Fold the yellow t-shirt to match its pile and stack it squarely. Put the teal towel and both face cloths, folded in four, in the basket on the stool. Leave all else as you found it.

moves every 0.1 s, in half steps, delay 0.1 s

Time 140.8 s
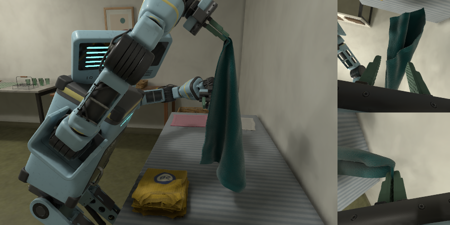C517 R545499455578562486561421489003e474511406 L545571513483526405598500483050e497579614

B491538499
B491538499
B491538498
B490539498
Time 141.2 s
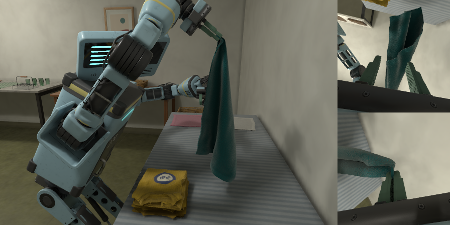C517 R543499471578562486561421489003e472511423 L543571530483526405598500482050e496579630

B490540498
B490540498
B491540498
B491540499
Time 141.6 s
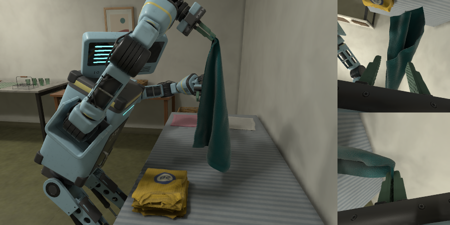C517 R541499489577562486561421489003e470511441 L541571547482526405598500482050e495579648

B491540499
B490540498
B490540498
B491539498
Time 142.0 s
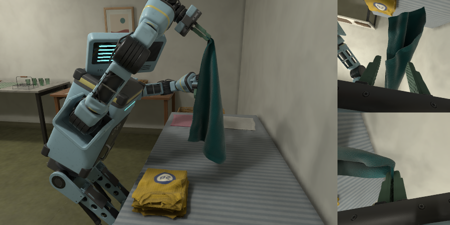C517 R539499506577562485560421488003e468511459 L540571564482526405598500481050e494579666

B491537499
B491537499
B491536498
B492535498
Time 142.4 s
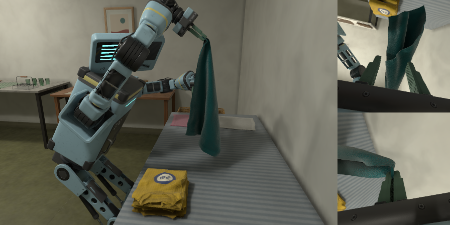C517 R537499522577562485560421488003e466511475 L539571580481526405598500481050e493579682

B492534499
B492533499
B492532498
B493530498
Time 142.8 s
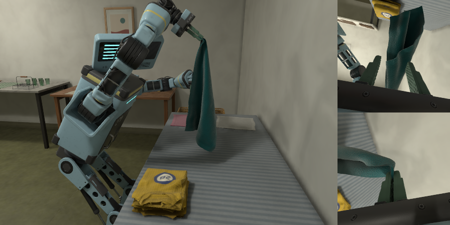C517 R536499536577562484560421488003e464511490 L538572595481526405598500480050e492579697

B493528499
B494526499
B494525499
B495523499
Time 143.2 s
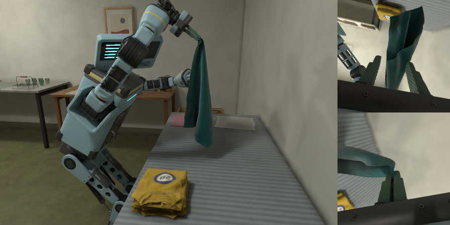C517 R535499548577562484560421488003e463511502 L537571606481526405598500480050e492579708

B495521499
B495519499
R500500497 B496517499
B496515500
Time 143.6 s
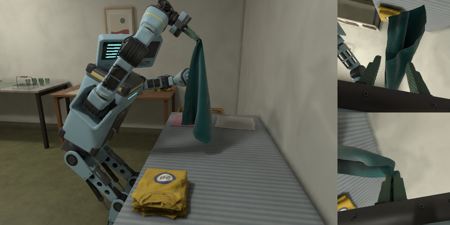C517 R534499556577562484560421488003e462511510 L536571615480526405598500480050e492579717

B497513500
B498511500
B498509499
B498506499
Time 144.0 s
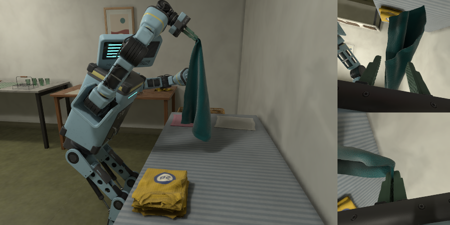C517 R534499561577562484560421487003e462511515 L536572620480526405598500480050e492579722

B499503500
hold
hold
hold
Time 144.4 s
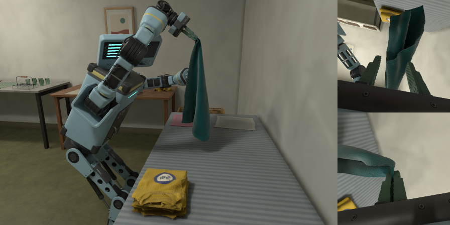C517 R534499562577562484560421487003e462511516 L536572620480526405598500480050e491579723

hold
hold
hold
hold
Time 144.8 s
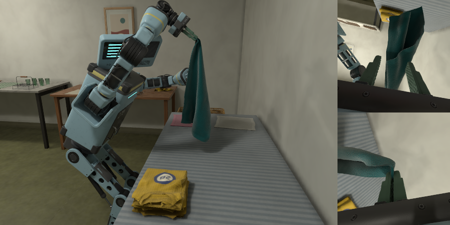C517 R534499562577562484560421487003e462511516 L536571620480526405598500480050e491579723

hold
hold
hold
hold
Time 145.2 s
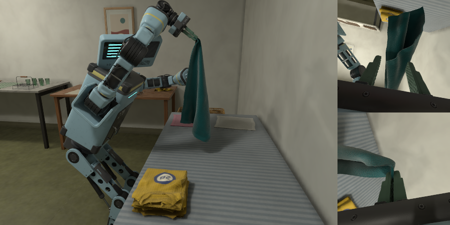C517 R534499562577562484560421487003e462511516 L536571620480526405598500480050e491579723

hold
hold
hold
hold
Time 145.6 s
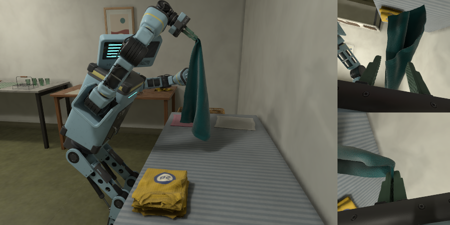C517 R534499562577562484560421487003e462511516 L536571620480526405598500480050e491579723

hold
hold
hold
hold
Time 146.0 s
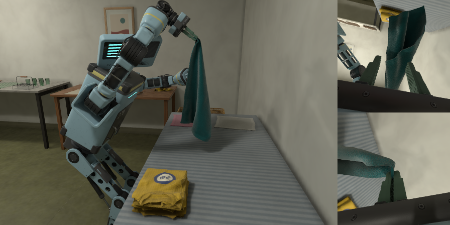C517 R534499562577562484560421487003e462511516 L536571620480526405598500480050e491579723

hold
hold
hold
hold
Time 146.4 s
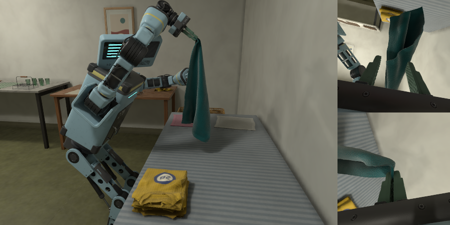C517 R534499562577562484560421487003e462511516 L536571620480526405598500480050e491579723

hold
hold
hold
hold
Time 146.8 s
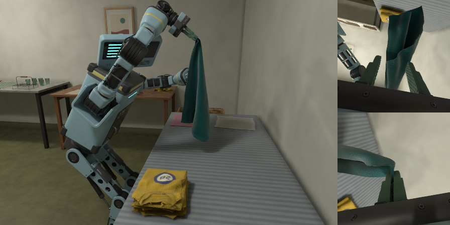C517 R534499562577562484560421487003e462511516 L536571620480526405598500480050e491579723

hold
hold
hold
hold
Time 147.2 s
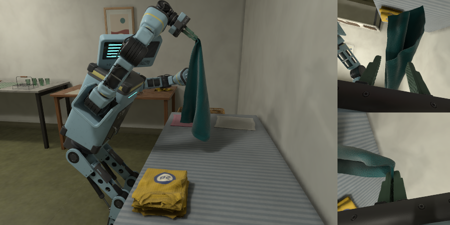C517 R534499562577562484560421487003e462511516 L536571620480526405598500480050e491579723

hold
hold
hold
hold
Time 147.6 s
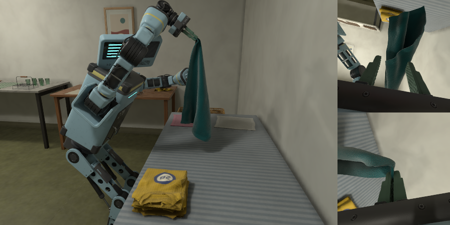C517 R534499562577562484560421487003e462511516 L536571620480526405598500480050e491579723

hold
hold
hold
hold
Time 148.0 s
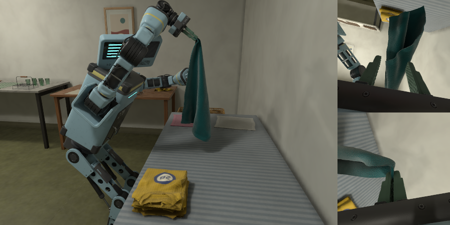C517 R534499562577562484560421487003e462511516 L536571620480526405598500480050e491579723

hold
hold
hold
hold
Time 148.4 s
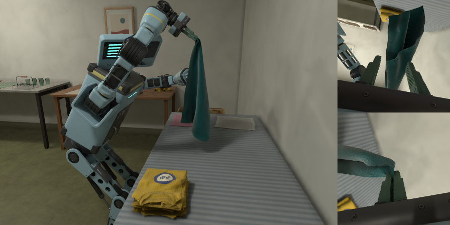C517 R534499562577562484560421487003e462511516 L536571620480526405598500480050e491579723

hold
hold
hold
hold
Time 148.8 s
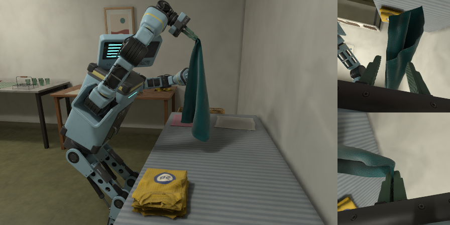C517 R534499562577562484560421487003e462511516 L536571620480526405598500480050e491579723

hold
hold
hold
hold
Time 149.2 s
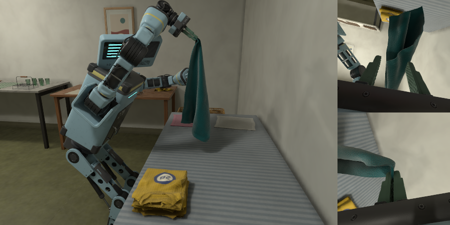C517 R534499562577562484560421487003e462511516 L536571620480526405598500480050e491579723

hold
hold
hold
hold
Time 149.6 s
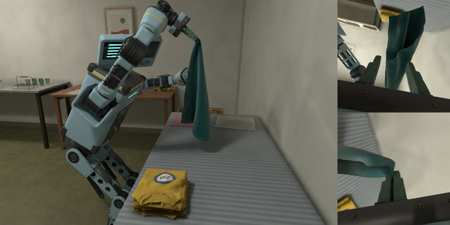C517 R534499562577562484560421487003e462511516 L536571620480526405598500480050e491579723

hold
hold
hold
hold
R504502498500502500500 L500500497500494500500
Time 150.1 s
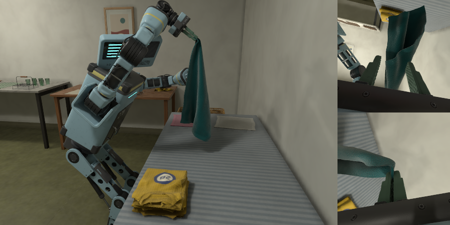C517 R534499562577562484560421487003e462511516 L536571620480526405598500480050e491579723

R510504498500504500500 L500500494500488500500
R514506497 L498500493499484499500
R516506498500504497500 L500500492499482499500
R515506495500506497500 L500500492499482501500
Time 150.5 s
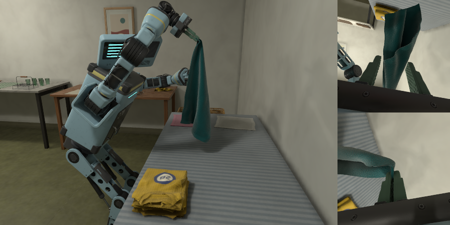C517 R537500561577562482560421486003e463512517 L536572619491526404600500491050e488578726

R515506495500506500500 L501498490499482501503
R517506497500506500500 L501500490499480499500
R518506498500506500500 L500500489499478499500
R517506497500506500500 L501500487500478500500
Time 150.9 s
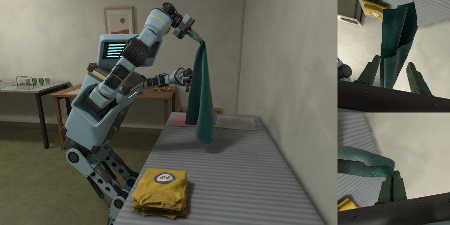C517 R540502561576562478559421483003e464512519 L536572617506525403600500506053e485577728

R517508497500506500500 L502500486500478500500
R518508495501506499500 L502500486497476500500
R518508495500506497500 L502500486497476500500
R517506497499506499500 L504500484499476499500
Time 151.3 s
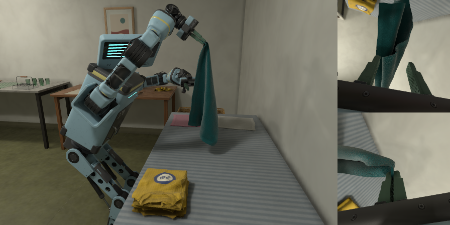C517 R544504560575561475558421480003e466513521 L536572613523524406597500523053e483573730

R517506497500506500500 L504500484499476499500
R515506495500506500500e502502507 L505498486499478501500e500456497
R514506497500506500500 L504500487499480501500e504468496
R511504497501506499500 L502500486500482500503e511492491
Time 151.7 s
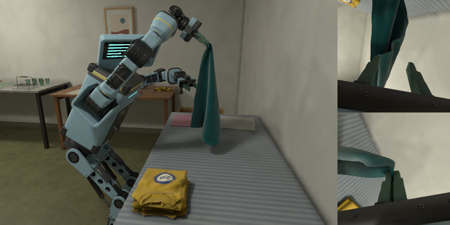C517 R548505559573562471558421478003e467513524 L537572610538523411592500539053e484565729

R513506498501506499500e503504506 L505502486500478500500e518518487
R515506495500508500500 L509500484500476500500e525530482
R515506495500508500500 L511496483497476500500
R515510495500508500500 L511498483497476500500
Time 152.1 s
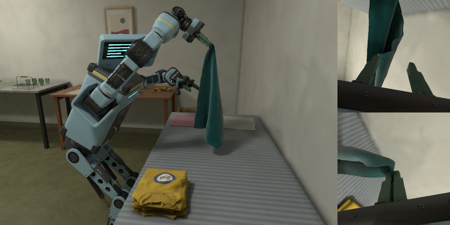C517 R551506558572562468556421475003e469514526 L539572606552523418584500554056e489570725

R515506495500510500500 L511498480499478499500
R514506497500510500500 L509498478500480500500
R513508498499510499500 L509498478500480500500
R513506495499510499500 L509498478499478499500
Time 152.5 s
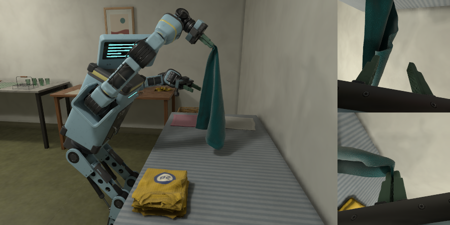C517 R554508557569562463554421471003e470515530 L541571602565522427575500567056e496573718

R513506495501508499500 L508498477499480499500
R513506495501508499500 L508498477500480500500e534498452
R511506497500508500500 L509498476500480500500e534494447
R510504498500508500500 L509498476500482500500e531496447
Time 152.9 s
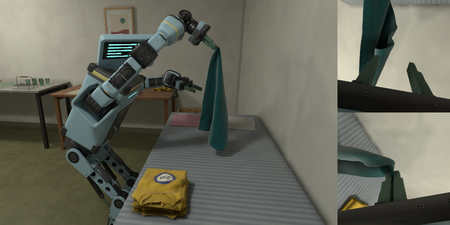C517 R556509556567562458552421468003e472516534 L543571597576521438563500577056e504573707

R510504495500510500500 L509500476500482500500e529500445
R508504497500508500500 L508498477501482499500e527496445
R508504497500508500500 L508500477500484500500e521484451
R508504497500508500500 L508498477499484499500e518478454
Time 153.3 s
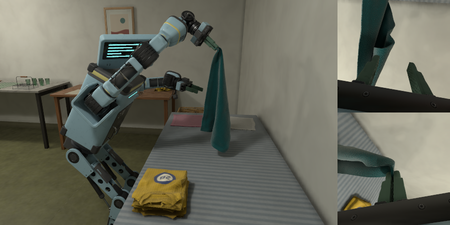C517 R559510555564562454550421464003e473517538 L545571592583521448553500585056e509572696

R507504498500506500500 L508498480499486499500e515486451
R507506498501506499500 L508498480500486500500e515496454
R506502497500506497500 L506498481500488500500
R504502498499506499500 L504498484500490500500
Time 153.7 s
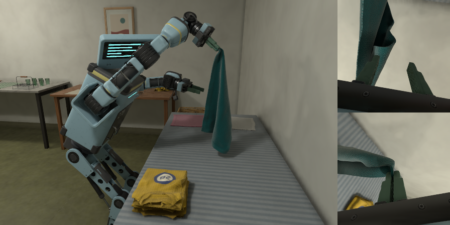C517 R560511555562562451548421462003e474518541 L546570587588521457544500590056e513570686

L503500491500494500500
hold
R500498500 L500500500
hold
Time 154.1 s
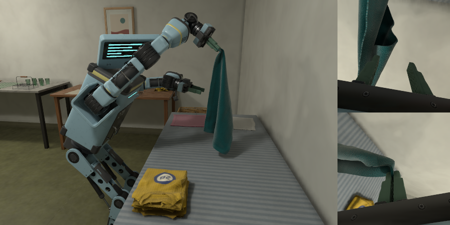C517 R560512555561561450548421461003e474518542 L547570586589521460541500591056e513570683

hold
hold
hold
hold
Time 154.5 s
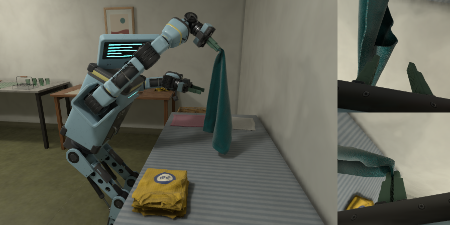C517 R560511555561561450548421461003e474518543 L546570586589521460541500591056e513570683

hold
hold
hold
hold
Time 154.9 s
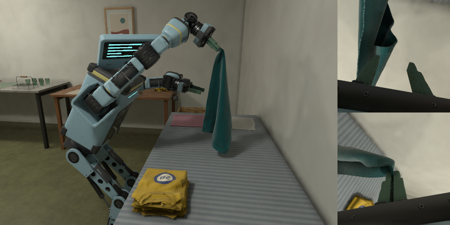C517 R560511555561561450548421462003e474518543 L546570586589521460541500591056e513570683

hold
hold
hold
hold
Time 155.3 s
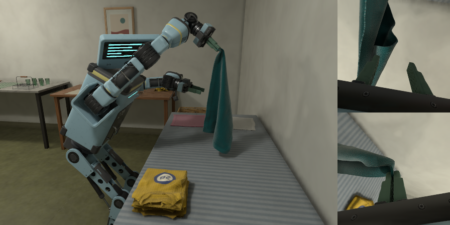C517 R560511555561561450548421462003e474518543 L546570586589521460541500591056e513570683

hold
hold
hold
hold
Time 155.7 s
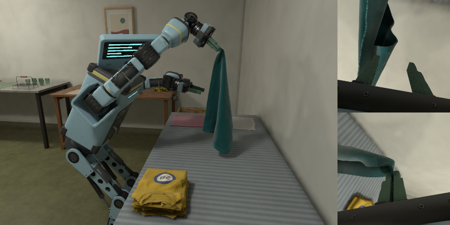C517 R560511555561561450548421462003e474518543 L546570586589521460541500591056e513570683

hold
hold
hold
hold
